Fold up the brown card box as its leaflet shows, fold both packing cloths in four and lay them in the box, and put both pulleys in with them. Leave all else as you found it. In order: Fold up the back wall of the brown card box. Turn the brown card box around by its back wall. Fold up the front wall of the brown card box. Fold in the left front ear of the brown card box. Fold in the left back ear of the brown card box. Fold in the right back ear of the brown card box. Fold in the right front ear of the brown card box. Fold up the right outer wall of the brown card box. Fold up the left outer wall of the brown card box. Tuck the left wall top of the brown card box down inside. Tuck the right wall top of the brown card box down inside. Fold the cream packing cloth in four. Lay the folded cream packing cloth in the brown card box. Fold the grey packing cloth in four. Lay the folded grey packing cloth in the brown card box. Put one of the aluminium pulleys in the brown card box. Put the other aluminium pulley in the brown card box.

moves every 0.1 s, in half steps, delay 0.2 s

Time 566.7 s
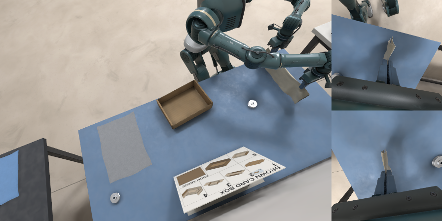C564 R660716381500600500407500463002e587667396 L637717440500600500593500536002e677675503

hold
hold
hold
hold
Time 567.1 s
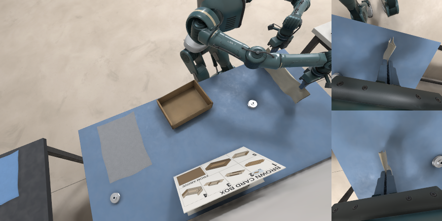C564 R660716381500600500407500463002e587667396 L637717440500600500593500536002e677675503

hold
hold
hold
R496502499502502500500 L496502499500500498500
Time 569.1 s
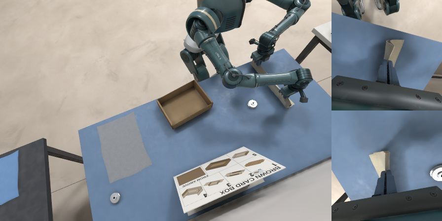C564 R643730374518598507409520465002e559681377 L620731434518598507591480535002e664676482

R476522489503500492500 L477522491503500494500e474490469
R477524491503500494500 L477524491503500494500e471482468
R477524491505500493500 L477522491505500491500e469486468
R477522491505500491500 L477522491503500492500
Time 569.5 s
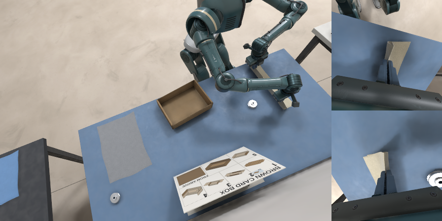C564 R638735372524597510410526465002e551685375 L615736432524597510590474535002e658674475

R476522489503500492500 L477522491503500492500
R478522489503500492500 L477524491503500492500
R479524491503500492500 L477524491503500494500
R479520491503500492500 L479520491503500494500
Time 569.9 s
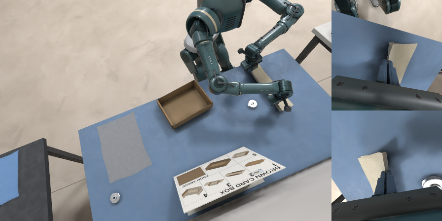C564 R633740370530595512412532466002e543688374 L610740430530595512588468534002e651676469

R481516493503500494500 L481516493503500494500
R485512494501500496500 L485512494
R489508495 L489508495502500498500
R494504497500500498500
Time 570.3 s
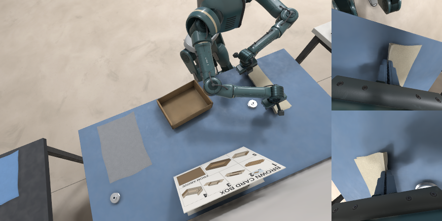C564 R629743368534593514413537467002e537690374 L606744428534593514587463533002e645678466

hold
hold
L500500500
hold
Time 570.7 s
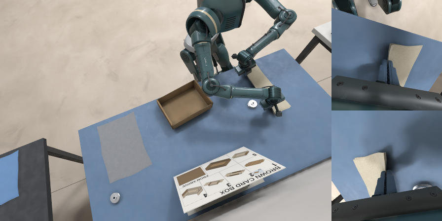C564 R629744368535593514414538467002e536690374 L606744428534593514587463533002e644678465

hold
R500498498500500500526 L498498500500500500526
R496494499 L494494499
R487490496 L487490496
R481486493 L481486493
R479480491 L479478491
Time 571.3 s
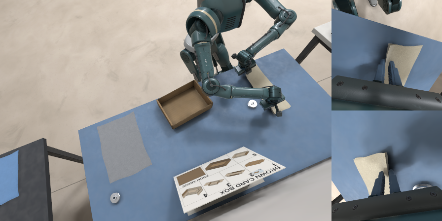C564 R628743368535593514414538467021e535690374 L605744427534593514587463533019e643678465

R481474491 L481474491
R485476494500500502500 L489476493500504502500
R488480498499498504500 L501480494501510506500
R490480499497498506500 L509476493501516510500
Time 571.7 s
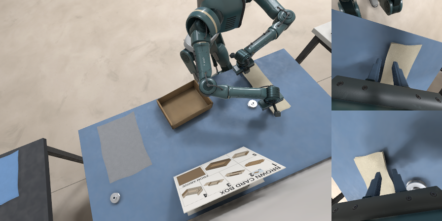C564 R623738366534593514413537467028e531688373 L601739425534593514587463532028e641676463

R488476500495496509500 L513472490500520514500
R484470500495496511500 L514466486500524518500
R482464498495496511500 L516462486502528518500
R480464499493496511500 L520470483502532514500
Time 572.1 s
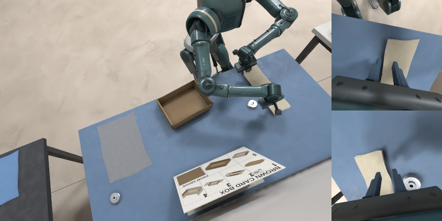C564 R621734366530595512413532464028e531685372 L602734424528595511593470522028e646673465

R478468501493494511500 L520482481501534510500
R470476502495490509500 L524490481503536508500
R464482503497488506500 L524492481503536506500e515484510
R460484503497488506500 L524492481501536506500
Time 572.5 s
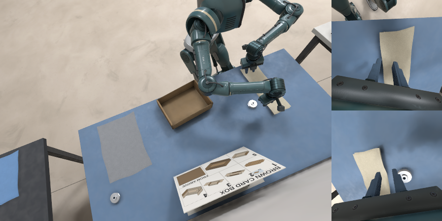C564 R617727366522597509412524459028e530681370 L606728420521598507598479499028e650671468

R462484503497488506500 L522490481501534506500
R462486503497488506500 L524490481501534508500
R460486503497488506500 L524490481503536508500
R460484503495490507500 L524490481501536506500
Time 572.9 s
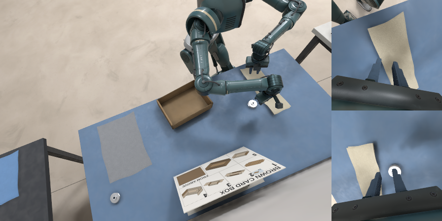C564 R608723366516598508415518450028e525678370 L612726416517599503594485471028e653668470

R460484503495488507500 L522490481501536506500
R460486503497488506500 L524490481501534506500
R462486503497488506500 L522492481503534506500
R462484503497488506500 L522490481501536508500
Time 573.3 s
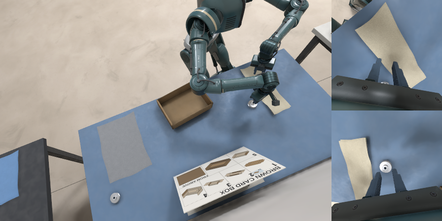C564 R600720367512599506419513443028e519676370 L616724412513599501586489450028e655667471

R460484503497488506500 L522490483501536508500
R460484503497490506500 L524492483501536506500
R460484503497488506500 L524492481501536506500
R462484503497488505500 L522490481501534506500
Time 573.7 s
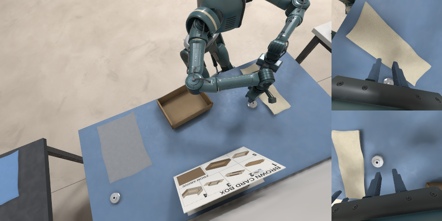C564 R592717368507600504423508436028e513674370 L621723408508600499571494429028e656667472

R462486503497488505500 L522490483503534506500e500488500
R464486503497490506500 L518492485503532506500
R470488502497492506500 L516492486501528506500
R478490503497494505500 L515494488501522504500
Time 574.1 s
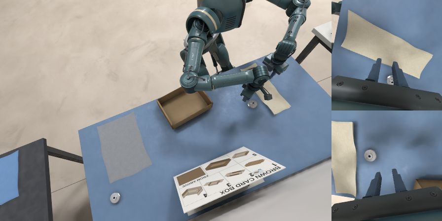C564 R584714368503600502429503430028e508672371 L626721405503600500551498414028e656665472

R484494502498494502500 L511496492500514502500
R490498499 L505498495500508502500
hold
R500500500 L500500500
